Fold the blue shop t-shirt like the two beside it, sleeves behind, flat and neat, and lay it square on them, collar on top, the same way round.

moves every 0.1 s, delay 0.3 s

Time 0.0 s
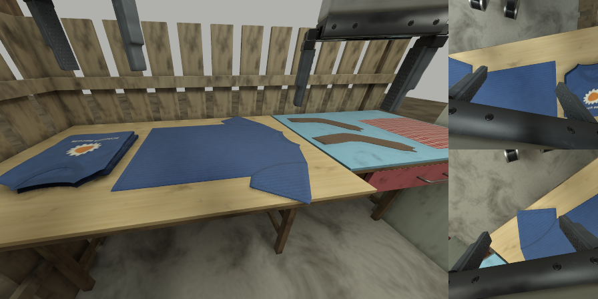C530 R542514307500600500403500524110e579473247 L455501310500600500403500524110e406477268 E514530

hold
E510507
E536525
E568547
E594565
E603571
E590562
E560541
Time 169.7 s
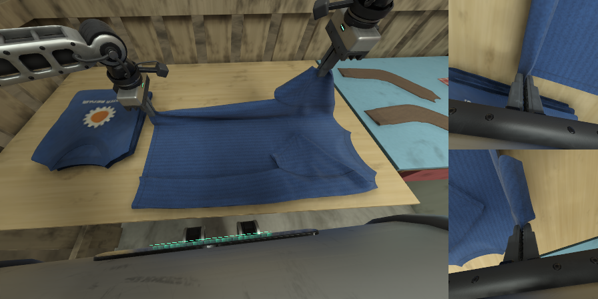C557 R566559354498598521493479598004e611509285 L440587344499599517507517402004e391523283 E494557

R507500508500502500500 L506500516500501500500 B488500507
R506500507 L505500513500502500500 B489500506
R504500506 L504500511 B491500505
R505500504501501500500 L504500509501501500500 B493500504
R504500502 L505500507 B495500503
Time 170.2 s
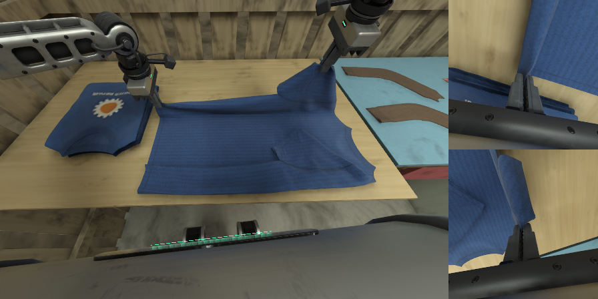C557 R570560359499598521496479598004e609509287 L443587353499599516504516401004e398524289 E494557

R503500501500501500500 L503500505500501500500 B497500502
R503500500 L503500503
R503500499500501500500
R503500499 L503500501
hold
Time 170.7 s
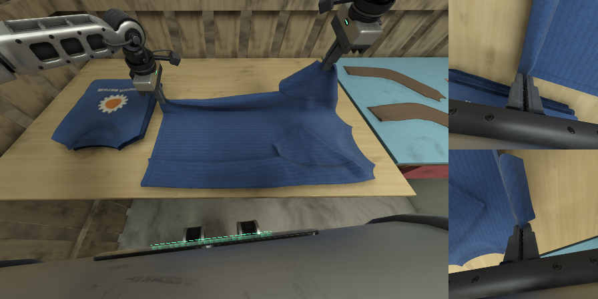C557 R572560360499598521498479598004e610509287 L445587357499599517502517401004e401524292 E494557

hold
hold
L500500500
hold
hold
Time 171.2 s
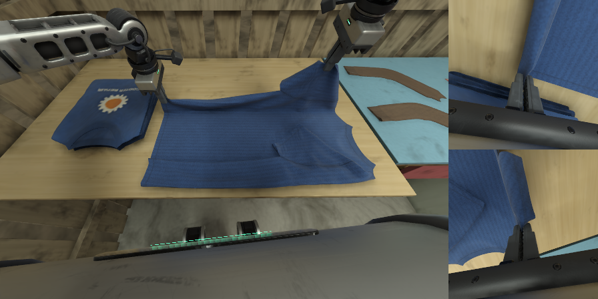C557 R573560360499598521498479598004e610509287 L446587357499599516502516401004e402524292 E494557

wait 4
R500501500e500498500 L500501500e500498500
Re501494500 Le501496500
Re501491500 Le501493501
Re501489500 Le501492501
Re501489501 Le501492501
Re501488501 L500500500e502490501
R500500500e501489501 Le502491501
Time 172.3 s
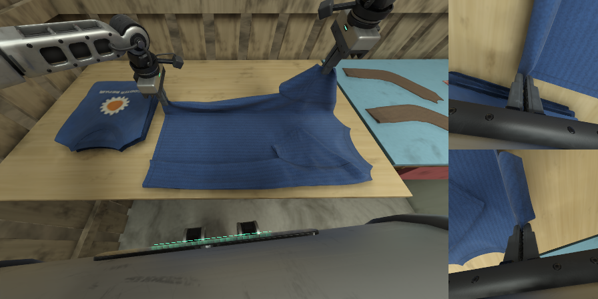C557 R573564360500598521499479598004e610509287 L446591357499599516502516401004e402526292 E494557

Re501492500 L500500500
R500499500
hold
R500499500
hold
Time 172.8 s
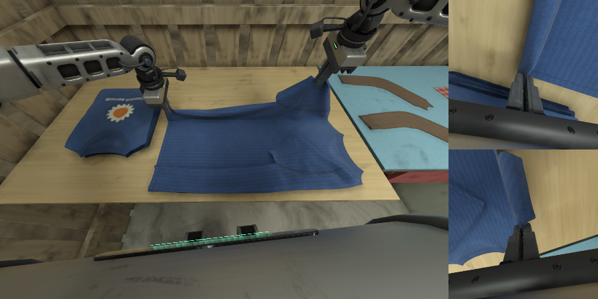C557 R573572360499598521499479598004e611513287 L446599357499599517502517401004e403530292 E494557

hold
hold
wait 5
Re502508500
Re503518501
Re502521502
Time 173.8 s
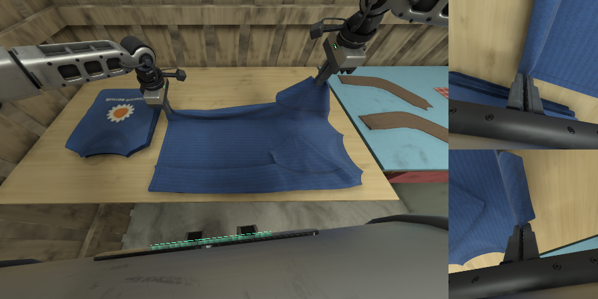C557 R573572360499598521499479598004e611513287 L446599357499599517502517401004e403530292 E494557

Re502518500
R500500500e500517502
Re500518502
Re499518502 Le500501500
Re498518501
